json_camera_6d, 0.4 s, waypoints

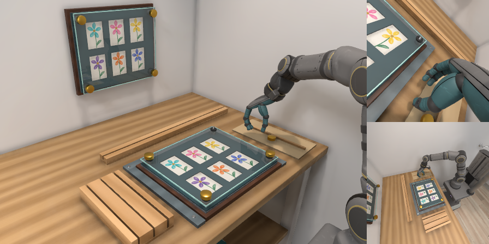R 233 18 969, 4 97 25, -68 -15 71, 35, tips 13 15 104, 20 63 105, 5 63 105. Base. Camera 511, 2 -89 -45
{"arm": {"position": [0.233, 0.018, 0.969], "rotation": [-0.730, 0.201, -0.654, -0.682, -0.152, 0.715], "gripper": 0.035, "thumb": [0.013, 0.015, 0.104], "index": [0.020, 0.063, 0.105], "middle": [0.005, 0.063, 0.105]}, "base": [0.000, 0.000, 0.000]}

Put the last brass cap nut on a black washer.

{"arm": {"position": [0.295, 0.025, 0.991], "rotation": [-0.732, 0.290, -0.616, -0.681, -0.339, 0.650], "gripper": 0.035, "thumb": [0.013, 0.015, 0.104], "index": [0.020, 0.064, 0.105], "middle": [0.005, 0.063, 0.105]}, "base": [0.000, 0.000, 0.000]}
